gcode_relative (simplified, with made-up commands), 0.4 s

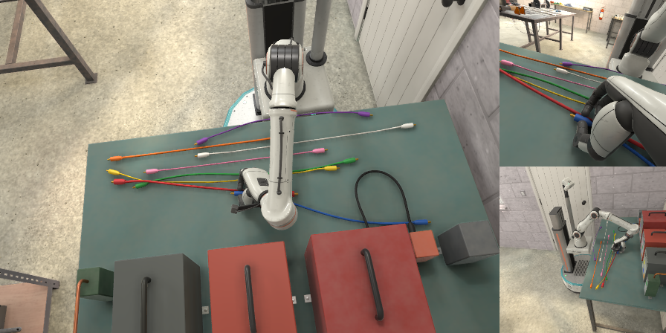R 528 -237 802, -4 -41 -91, -100 9 0, 0, tips 24 52 153, 26 84 154, 9 62 94, -14 58 84, -30 58 75. Base. Camera 963 -173 2021, -40 -1 -92, 13 99 -7

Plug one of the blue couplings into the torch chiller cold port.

G91 G1 X6.1 Y-12.1 Z56.3 A-0.8 B0.1 C8.6 S0.0
M100 (thumb) -0.2 -3.5 2.5
M100 (index) 0.0 1.8 1.6
M100 (middle) 0.0 1.1 -3.0
M100 (ring) -0.2 1.3 -2.1
M100 (little) -0.5 1.0 -2.0
